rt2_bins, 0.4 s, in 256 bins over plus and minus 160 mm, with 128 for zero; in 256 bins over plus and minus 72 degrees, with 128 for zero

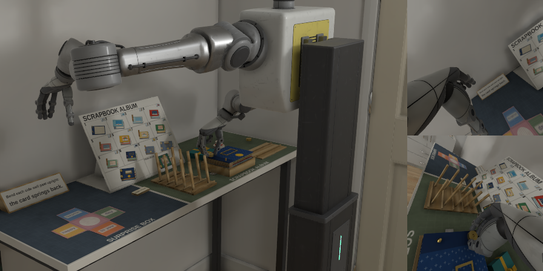R 489 -232 72, -1 -1 -100, 59 80 -1, 17, tips 16 35 133, 26 69 135, 6 68 134, -11 44 69. L 574 420 338, 0 0 -100, -100 0 0, 104, tips 9 10 133, 25 -112 135, 6 -113 135, -11 -113 131. Base. Camera -759 1417 766, 59 -76 -29, -79 -62 0

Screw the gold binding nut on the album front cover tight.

0 128 129 128 128 128 60 252 128 130 127 128 127 128 128 128 128 128 128 124 128 128 128 128 128 128 0 128 128 128 128 128 128 128 128 128 128 128 128 128 128 128
